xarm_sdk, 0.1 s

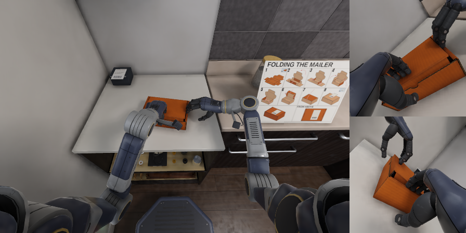R 515 -107 62, 16 53 -83, 22 80 56, 64, tips 15 7 125, 21 87 125, 4 87 125, -12 87 122, -27 89 109. L 481 48 93, 28 -4 -96, -94 17 -28, 45, tips 15 -17 124, 21 -77 126, 4 -79 125, -12 -78 122, -27 -79 109. Base. Camera 107 -2 554, 63 -1 -78, -2 -100 0
right.set_servo_cartesian([514.6, -106.6, 62.4, 146.0, 0.6, 163.9])
right.set_gripper_position(569)
right.move_thumb(15.0, 7.3, 124.6)
right.move_index(20.7, 86.6, 125.3)
right.move_middle(4.2, 86.5, 125.0)
right.move_ring(-12.2, 86.7, 121.7)
right.move_little(-27.2, 88.7, 109.0)
left.set_servo_cartesian([480.9, 47.9, 92.7, -163.5, 0.3, -100.2])
left.set_gripper_position(401)
left.move_thumb(14.9, -17.4, 124.4)
left.move_index(21.0, -76.9, 125.7)
left.move_middle(4.3, -78.6, 125.5)
left.move_ring(-12.4, -77.6, 121.7)
left.move_little(-27.5, -79.2, 109.4)
base.move(0.0, 0.0, 0.0)

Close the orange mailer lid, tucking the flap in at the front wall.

right.set_servo_cartesian([514.4, -106.7, 52.1, 148.2, 0.0, 164.0])
right.set_gripper_position(434)
right.move_thumb(15.0, 7.2, 124.6)
right.move_index(20.6, 86.5, 125.3)
right.move_middle(4.1, 69.2, 123.0)
right.move_ring(-12.1, 86.5, 121.6)
right.move_little(-27.3, 88.5, 108.7)
left.set_servo_cartesian([479.9, 47.8, 79.0, -166.6, 0.4, -100.2])
left.set_gripper_position(390)
left.move_thumb(14.9, -16.4, 124.7)
left.move_middle(4.3, -75.4, 125.1)
left.move_ring(-12.4, -77.8, 121.7)
left.move_little(-27.4, -79.7, 109.4)
base.move(-0.1, 0.0, 0.0)
